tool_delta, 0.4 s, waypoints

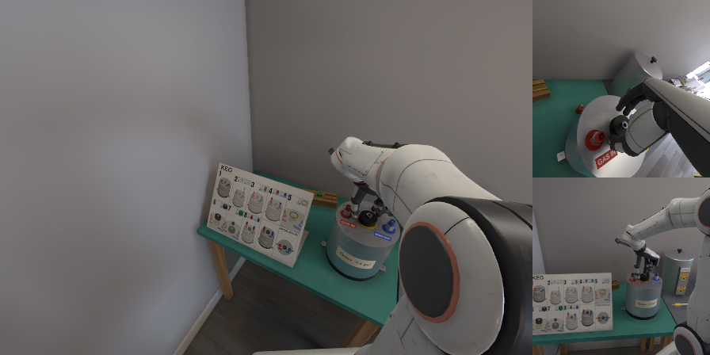R 344 541 505, 2 100 1, 97 -2 24, 61, tips 20 25 176, 34 107 178, 9 108 178, -14 57 88, -31 57 80. Base. Camera 787, 0 61 79, 100 0 0

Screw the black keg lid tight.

R497501501500500496499t501500500i500500500m500500500r500500505l501500503 B500500500
